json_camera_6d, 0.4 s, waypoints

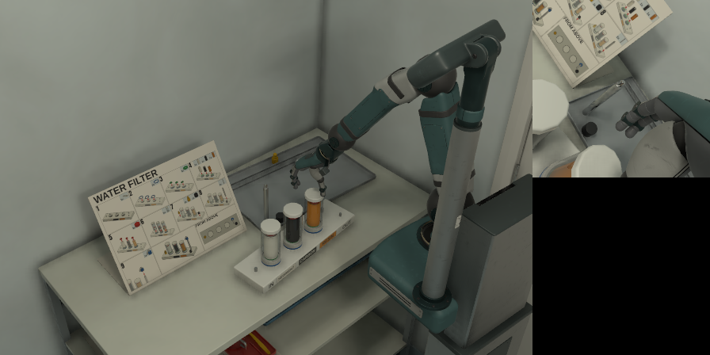R 128 31 1940, 11 79 60, -80 -28 53, 77, tips 15 1 125, 24 91 125, 7 94 125. Base. Camera 1378, -1 -79 -61
{"arm": {"position": [0.128, 0.031, 1.940], "rotation": [-0.589, 0.542, -0.600, -0.800, -0.285, 0.528], "gripper": 0.077, "thumb": [0.015, 0.001, 0.125], "index": [0.024, 0.091, 0.125], "middle": [0.007, 0.094, 0.125]}, "base": [0.000, 0.000, 0.000]}

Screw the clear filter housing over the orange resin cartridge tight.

{"arm": {"position": [0.142, 0.046, 1.933], "rotation": [-0.490, 0.642, -0.589, -0.867, -0.293, 0.402], "gripper": 0.068, "thumb": [0.015, 0.004, 0.125], "index": [0.024, 0.089, 0.125], "middle": [0.007, 0.091, 0.125]}, "base": [0.000, 0.000, 0.000]}
